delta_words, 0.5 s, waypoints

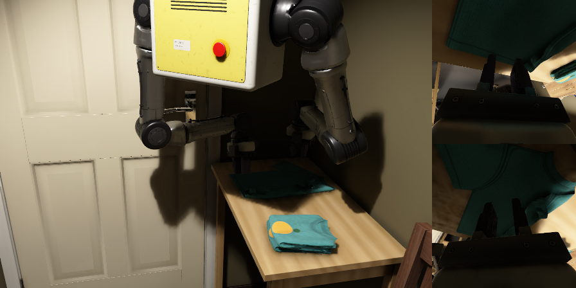R 324 564 1337, 0 100 0, 84 0 -54, 28. L 107 608 1269, 6 93 -36, 66 -30 -68, 28. Base. Camera 1438, 1 37 93, 100 -2 0

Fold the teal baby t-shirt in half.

R right 1 tipaway 0 L left 18 up 13 away 43 tipaway 21 cw 29 tipright 2 B500500500
